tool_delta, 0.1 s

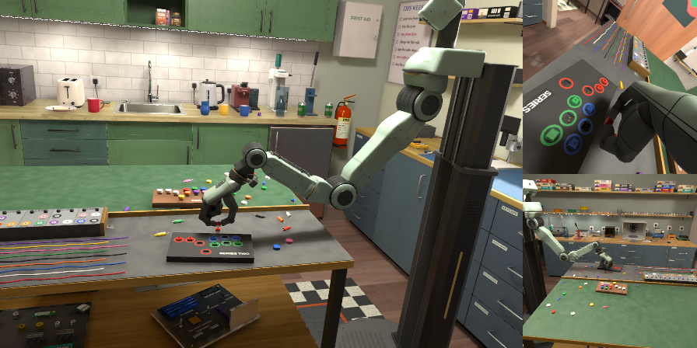R -98 586 1202, 8 100 1, -99 8 -10, 4, tips 23 39 129, 25 69 130, 8 54 75, -13 52 68. Base. Camera 630, 2 31 95, 100 -7 0

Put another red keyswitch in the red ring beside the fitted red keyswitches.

R539529498500500497497t501505498i501496498m500500500r500500500 B500500500
